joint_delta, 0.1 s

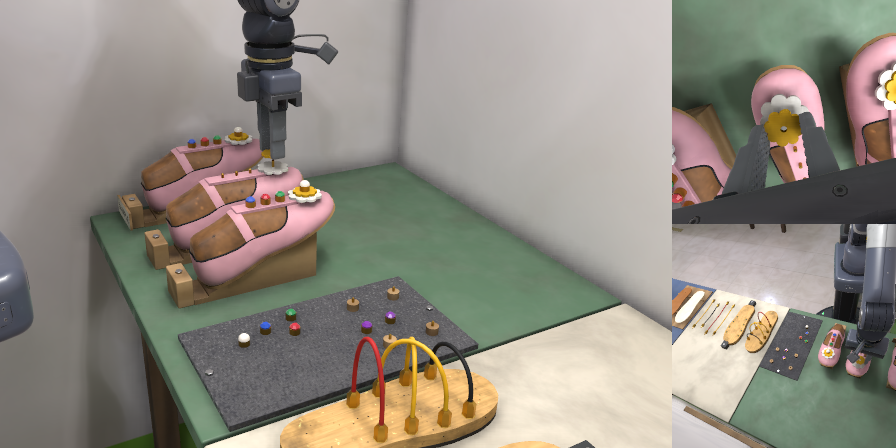R joints 2 45 79 0 56 14, 562 -21 152, 1 0 -100, -27 -96 0, 29. Torso joints 549. Camera -65 -781 508, 64 63 -44, 71 -70 2

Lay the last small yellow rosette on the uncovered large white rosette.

R501504501500495499494
